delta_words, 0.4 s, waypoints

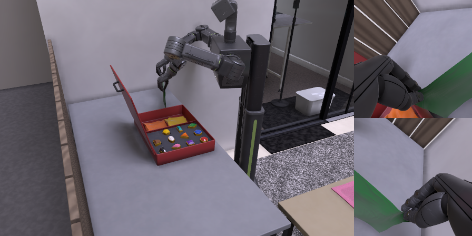R -120 780 1903, -1 100 0, -100 -1 -10, 0, tips 12 33 104, 21 40 105, 4 42 106, -11 38 103, -23 40 92. L -99 780 1681, -1 100 0, 99 1 10, 0, tips 14 -33 104, 16 -44 106, 3 -39 104, -11 -38 102, -23 -40 92. Base. Camera 951, -1 51 86, 100 2 0

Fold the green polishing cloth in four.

R right 5 away 1 cw 1t503518492i495491496m500494497r500500500l500500500 L right 4 away 1 cw 1t500483493i500513495m500503498r500500500l500500500 B500500500
